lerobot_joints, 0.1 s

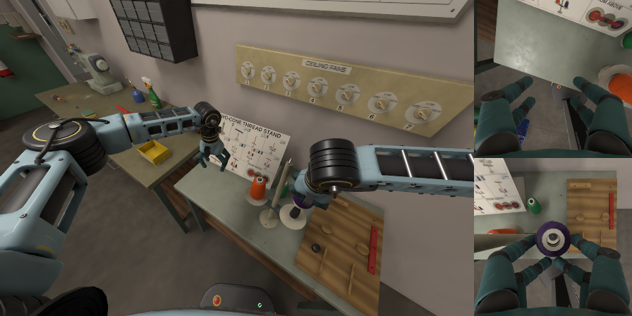R joints 101 52 -97 139 -104 96 26, 381 -177 330, 32 -19 -93, -51 -86 1, 45, tips 19 -30 131, 19 31 131, -19 9 126, -19 -10 126. L joints 91 29 -101 79 -87 80 -50, 540 129 248, 0 0 -100, -17 -98 0, 59, tips 19 37 131, 19 -38 131, -19 -37 131, -19 37 131. Torso joints 760. Base. Camera 133 6 731, 68 5 -74, 8 -100 0
{"right_j1.pos": 101.1, "right_j2.pos": 52.2, "right_j3.pos": -97.0, "right_j4.pos": 138.7, "right_j5.pos": -103.6, "right_j6.pos": 96.0, "right_j7.pos": 25.9, "right_grip.pos": 40, "right_thumb_x.pos": 18.5, "right_thumb_y.pos": -29.9, "right_thumb_z.pos": 130.8, "right_index_x.pos": 18.6, "right_index_y.pos": 31.2, "right_index_z.pos": 131.3, "right_middle_x.pos": -18.6, "right_middle_y.pos": 9.1, "right_middle_z.pos": 125.6, "right_ring_x.pos": -18.6, "right_ring_y.pos": -9.6, "right_ring_z.pos": 125.7, "left_j1.pos": 91.0, "left_j2.pos": 28.6, "left_j3.pos": -100.5, "left_j4.pos": 79.3, "left_j5.pos": -87.1, "left_j6.pos": 80.1, "left_j7.pos": -49.6, "left_grip.pos": 53, "left_thumb_x.pos": 18.7, "left_thumb_y.pos": 37.4, "left_thumb_z.pos": 131.1, "left_index_x.pos": 18.6, "left_index_y.pos": -37.6, "left_index_z.pos": 131.0, "left_middle_x.pos": -18.6, "left_middle_y.pos": -36.6, "left_middle_z.pos": 130.9, "left_ring_x.pos": -18.6, "left_ring_y.pos": 36.6, "left_ring_z.pos": 131.3, "t1.pos": 759.6, "forward.pos": 0.0, "left.pos": 0.0, "turn_left.pos": 0.0}

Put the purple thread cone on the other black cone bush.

{"right_j1.pos": 95.5, "right_j2.pos": 51.5, "right_j3.pos": -102.4, "right_j4.pos": 138.5, "right_j5.pos": -113.2, "right_j6.pos": 92.5, "right_j7.pos": 28.1, "right_grip.pos": 27, "right_thumb_x.pos": 18.6, "right_thumb_y.pos": -14.4, "right_thumb_z.pos": 127.5, "right_index_x.pos": 18.6, "right_index_y.pos": 7.7, "right_index_z.pos": 125.1, "right_middle_x.pos": -18.6, "right_middle_y.pos": 8.4, "right_middle_z.pos": 125.3, "right_ring_x.pos": -18.6, "right_ring_y.pos": -8.8, "right_ring_z.pos": 125.4, "left_j1.pos": 91.0, "left_j2.pos": 28.6, "left_j3.pos": -100.5, "left_j4.pos": 79.4, "left_j5.pos": -87.2, "left_j6.pos": 80.1, "left_j7.pos": -49.6, "left_grip.pos": 52, "left_thumb_x.pos": 18.7, "left_thumb_y.pos": 37.2, "left_thumb_z.pos": 131.1, "left_index_x.pos": 18.6, "left_index_y.pos": -37.2, "left_index_z.pos": 131.0, "left_middle_x.pos": -18.6, "left_middle_y.pos": -36.4, "left_middle_z.pos": 131.4, "left_ring_x.pos": -18.6, "left_ring_y.pos": 36.8, "left_ring_z.pos": 131.3, "t1.pos": 759.6, "forward.pos": -0.2, "left.pos": -0.1, "turn_left.pos": 0.0}
